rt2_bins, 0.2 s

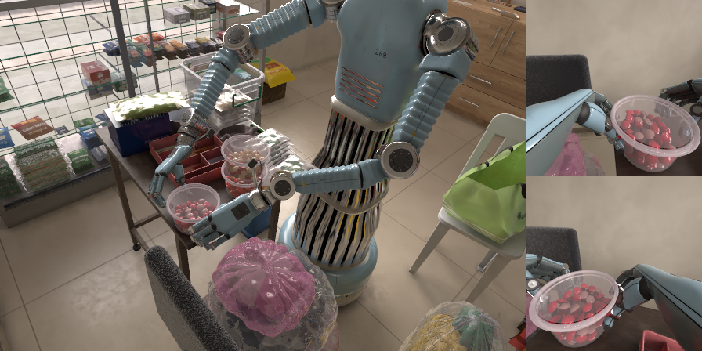R 657 -153 46, -6 59 -80, 100 8 -2, 52, tips 14 53 128, 24 123 127, 6 119 127, -11 118 122, -27 121 106. L 646 -22 45, 3 -60 -80, -100 -9 3, 50, tips 15 -54 128, 24 -122 127, 6 -119 127, -11 -121 122, -28 -124 106. Camera 976 530 797, -52 -54 -66, -76 64 7

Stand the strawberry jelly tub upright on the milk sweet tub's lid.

0 128 128 131 128 128 128 172 128 129 128 128 127 128 128 126 128 128 125 128 128 125 128 128 127 131 128 128 128 171 128 131 128 128 130 128 128 131 128 128 136 128 128 136 128
